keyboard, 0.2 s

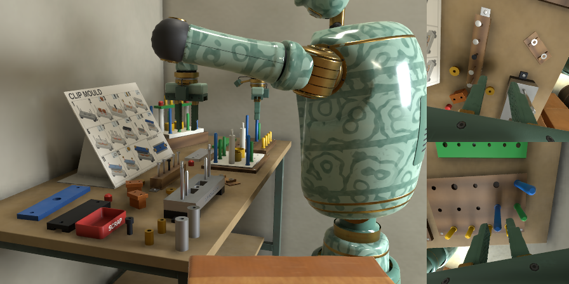R 180 257 1764, 0 100 0, 13 0 99, 27. L -75 207 1228, 0 100 1, 95 1 -31, 34. Base. Camera 1198, 0 20 98, 100 -1 0

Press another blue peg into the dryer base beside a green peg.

R> f18 w1
